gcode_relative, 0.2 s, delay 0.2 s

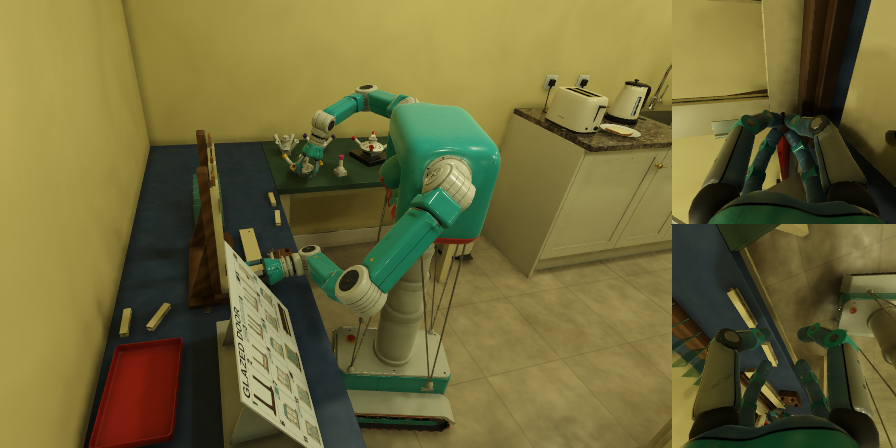R 410 -301 888, 28 15 -95, -64 76 -7, 44, tips 0 -29 123, 29 0 123, 0 28 123, -29 0 123. L 558 253 812, 94 28 -19, 7 -72 -69, 9, tips 0 11 124, 12 0 123, 0 -12 123, -11 0 123. Base. Camera 334 1111 1585, -4 -84 -55, -100 0 7

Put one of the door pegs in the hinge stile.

T1 G91 G1 X0.0 Y0.0 Z0.0 A0.0 B0.0 C0.0 S43.9
T2 G91 G1 X2.8 Y1.8 Z-2.3 A0.0 B0.0 C0.0 S0.0
T2 M100 (middle) 1.0 -0.1 0.1
